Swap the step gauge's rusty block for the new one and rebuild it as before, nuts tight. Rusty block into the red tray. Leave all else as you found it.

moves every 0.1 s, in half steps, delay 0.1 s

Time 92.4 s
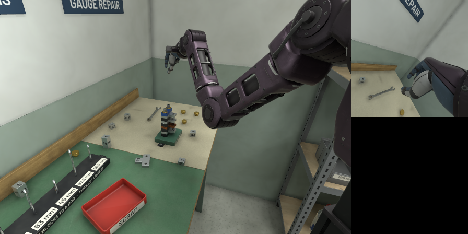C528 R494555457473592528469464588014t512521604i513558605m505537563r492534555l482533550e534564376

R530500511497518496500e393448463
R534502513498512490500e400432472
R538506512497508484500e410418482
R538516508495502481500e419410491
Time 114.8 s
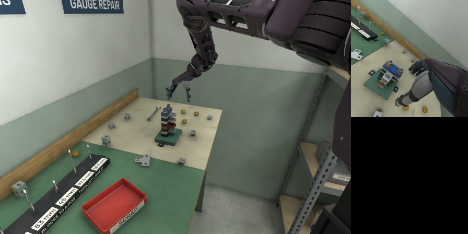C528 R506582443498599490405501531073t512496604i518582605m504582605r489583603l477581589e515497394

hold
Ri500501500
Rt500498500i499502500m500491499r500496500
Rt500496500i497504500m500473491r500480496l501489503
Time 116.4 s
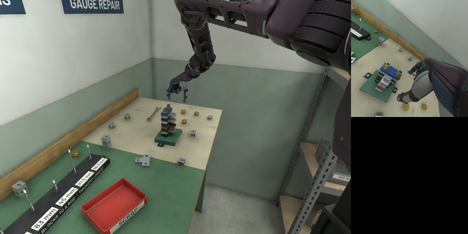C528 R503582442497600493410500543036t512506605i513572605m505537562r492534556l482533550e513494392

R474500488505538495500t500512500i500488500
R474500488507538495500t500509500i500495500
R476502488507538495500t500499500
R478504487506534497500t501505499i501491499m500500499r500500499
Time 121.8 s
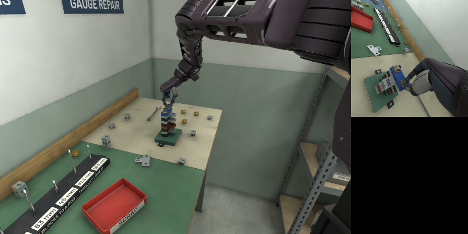C528 R495588440500600499402500480002t514528604i513548605m505538553r492535547l482535542e514506394

Rt500496500i499504500
Rt500493500i500508500m500500501r500500501l500499501
Rt499492500i499509499m500501503
Rt499495501i500506500m500499506r500499505l500499503
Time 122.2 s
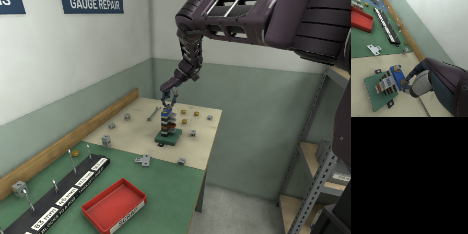C528 R495588440500600499402500480012t514522604i513556605m505538554r492535548l482534543e514506394

Rm500497505r500499504l500499503
R500498498500506500500t499500500m500499505l501499505
R502498498500520500500i500499500m500499503r500500502e500486498
R502498498500538500500t500501500m500501503l500500503
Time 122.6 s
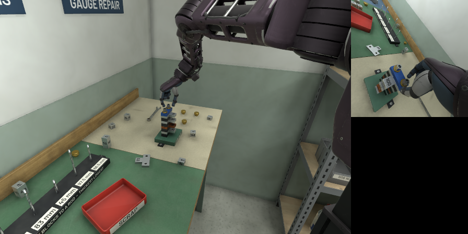C528 R495588440500600499401500484015t513520604i513559606m505536560r492534552l482533548e514505394

R499498496500560500500r500500502
R499498496500576500500l500500501
R499498496500584500500r500500502
R501498496502580500500
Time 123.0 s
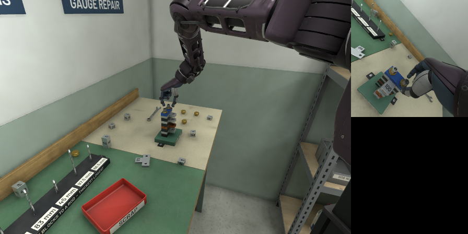C528 R495588440499600499404499529014t513521605i513558605m506537562r492534554l482533549e509499389

R502498498502564498500l500500501
R502496498500548498500e487482482
R502488498500534500500
R502480498500528500500
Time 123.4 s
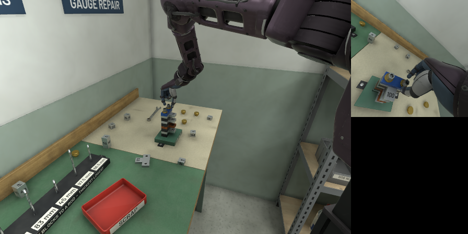C528 R495587440499600499420500560014t513521605i513558605m506537562r492534555l482533550e505495385

R500472498502528500500
R497474492502532500500
R495482481500536500500
R493492471500540500500
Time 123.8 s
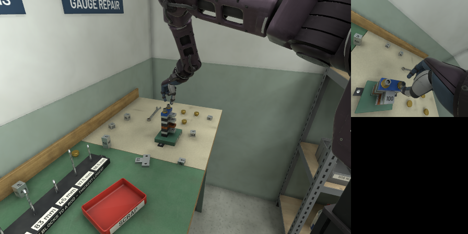C528 R495583439499600500434500575014t513521605i513558605m506537562r492534555l482533550e502490379

R490498463500542500500
R490500463502540498500
R490502461500540498500
R493506467500536500500
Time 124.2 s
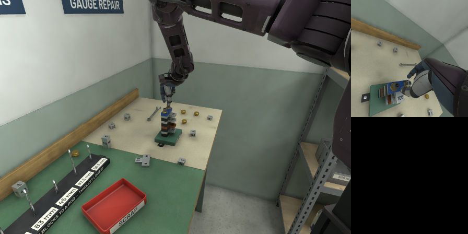C528 R493583432500600500457500590014t513521605i513558605m506537562r492534555l482533550e496489370

R496514478500530500500
R498520490500522500500
R499524496500518500500
R502520498500512500500
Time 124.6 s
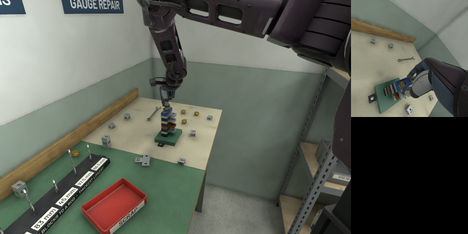C528 R492586430500600500472500596014t513521605i513558605m506537562r492534555l482533550e493492365

R502512498500508500500
Re503500508
hold
hold
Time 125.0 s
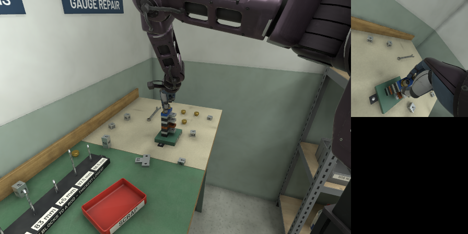C528 R492588430500600500476500597014t513521605i513558605m506537562r492534555l482533550e493493365

hold
Rt500504500i500496500
Rt500506500i500495500
R502498500i500495500
Rt500505500i500494500
